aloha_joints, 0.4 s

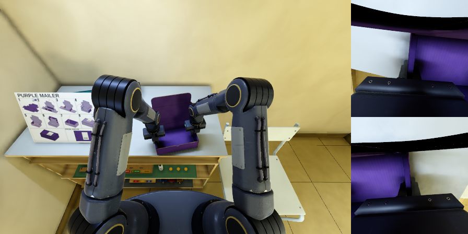R joints -17 55 -10 92 -19 38 14, 504 -109 27, 1 0 -100, 21 -98 1, 9. L joints -30 55 -27 103 4 30 21, 455 115 23, 0 1 -100, 21 -98 0, 9. Torso joints 572. Base. Head 0 50. Camera 46 -1 741, 64 0 -77, 0 -100 0
[-0.528, 0.953, -0.476, 1.796, 0.072, 0.529, 0.366, 0.08, -0.296, 0.962, -0.180, 1.599, -0.329, 0.671, 0.245, 0.08, 0.572, 0.000, 0.000, 0.000, 0.001, 0.880]

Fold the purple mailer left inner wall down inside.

[-0.497, 0.925, -0.476, 1.755, 0.045, 0.583, 0.318, 0.00, -0.327, 0.951, -0.181, 1.571, -0.309, 0.717, 0.283, 0.00, 0.571, 0.000, 0.000, 0.000, 0.002, 0.877]
